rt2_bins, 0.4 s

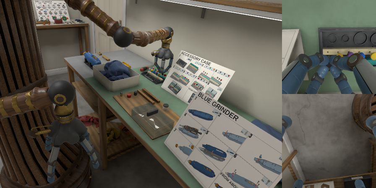R 503 -303 57, 0 0 -100, 0 100 0, 195, tips 0 -110 179, 109 0 179, 0 109 179, -109 0 179. L 629 628 90, -1 -1 -100, -99 -15 1, 8, tips 0 13 179, 13 0 179, 0 -14 179, -14 0 179. Base. Camera 903 -734 663, -26 83 -50, 94 34 7

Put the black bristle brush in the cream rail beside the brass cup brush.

0 128 128 128 128 128 128 0 128 128 128 128 128 128 128 128 128 128 128 128 128 128 125 127 128 128 255 128 128 128 128 128 128 128 128 128 128 128 128 128 128 128
